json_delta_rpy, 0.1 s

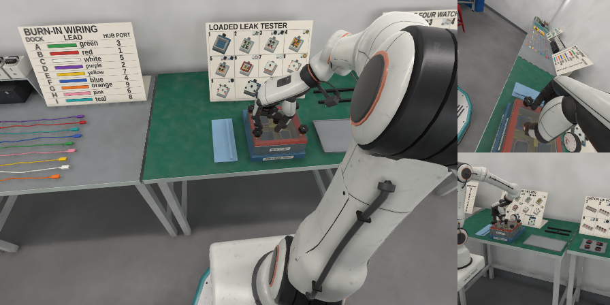R 505 -37 123, 0 1 -100, 28 96 1, 19, tips 22 38 177, 21 95 178, 9 61 105, -14 57 94, -30 56 84. Base. Head -6 54. Camera 15 148 673, 58 -6 -81, -10 -99 0

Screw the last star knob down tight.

{"arm": {"position": {"x": -8.4, "y": -1.8, "z": 0.0}, "grip": 0.13}}
